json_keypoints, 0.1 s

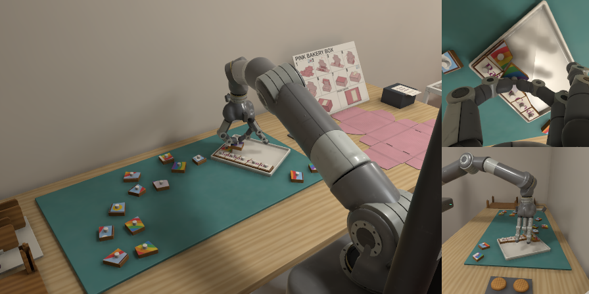R 784 -215 75, 6 -5 -100, -27 -96 4, 5, tips 0 -17 158, 30 99 175, 0 11 160, -30 102 174. Base. Camera -216 596 806, 70 -51 -51, -59 -81 0
{"arm": {"points": [777.1, -208.9, 194.3, 787.7, -203.6, 74.2, 781.1, -227.3, 75.1], "thumb": [0.0, -16.6, 158.2], "index": [30.3, 99.4, 174.9], "middle": [0.0, 11.4, 160.1], "ring": [-30.3, 101.6, 174.2]}, "base": [0.0, 0.0, 0.000]}

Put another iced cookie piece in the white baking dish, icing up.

{"arm": {"points": [778.3, -213.2, 189.4, 789.1, -211.1, 69.5, 783.4, -230.2, 70.3], "thumb": [0.0, -12.4, 155.7], "index": [30.3, 99.1, 175.0], "middle": [0.0, 3.5, 155.6], "ring": [-30.3, 107.1, 170.3]}}
